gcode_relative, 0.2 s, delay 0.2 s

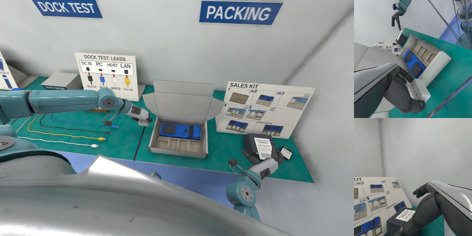R 400 -243 152, 86 -1 -50, 25 -87 43, 96, tips 15 -12 123, 21 106 124, 4 106 125. L 384 314 125, 25 16 -95, -29 95 8, 32, tips 15 -13 124, 16 -76 125, 6 -45 62. Base. Head 20 54. Camera 108 25 648, 55 20 -81, 34 -94 0

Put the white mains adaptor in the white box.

T2 G91 G1 X-12.7 Y-39.4 Z-7.1 A0.2 B0.2 C-0.3 S17.4
T2 M100 (thumb) 1.9 -0.1 0.7
